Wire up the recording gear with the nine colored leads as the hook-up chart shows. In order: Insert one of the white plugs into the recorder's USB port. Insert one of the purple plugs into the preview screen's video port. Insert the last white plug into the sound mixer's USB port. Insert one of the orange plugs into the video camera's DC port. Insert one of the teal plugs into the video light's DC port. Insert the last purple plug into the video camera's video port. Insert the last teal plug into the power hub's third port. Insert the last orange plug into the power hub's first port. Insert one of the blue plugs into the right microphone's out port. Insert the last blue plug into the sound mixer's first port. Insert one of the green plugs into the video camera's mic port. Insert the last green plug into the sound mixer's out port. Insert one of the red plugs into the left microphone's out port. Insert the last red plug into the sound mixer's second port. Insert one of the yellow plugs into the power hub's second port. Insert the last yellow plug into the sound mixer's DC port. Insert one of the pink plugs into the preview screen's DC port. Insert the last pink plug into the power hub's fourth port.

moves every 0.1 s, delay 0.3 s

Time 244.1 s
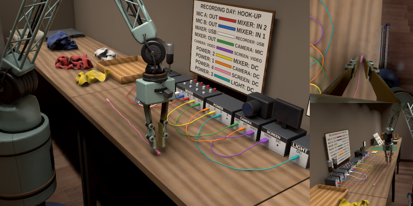C523 R512659527505599490413499451023e445476550

hold
hold
hold
R500501500500501500486
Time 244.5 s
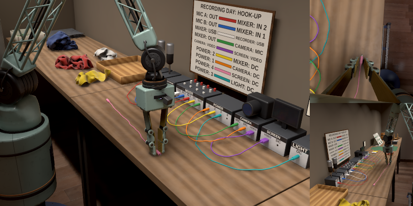C523 R512664527505599490413499451023e448479549

hold
R500501500500500500500
hold
hold
hold
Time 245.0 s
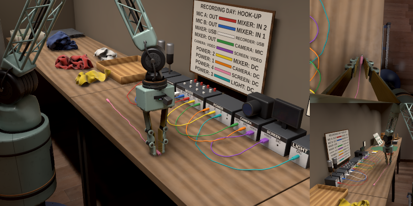C523 R512664527505599490412500452022e449479549

hold
R500492500500498500494
R502482500500495500494
R507470500500490500494
R515467499500485500500
R527473498500482501500
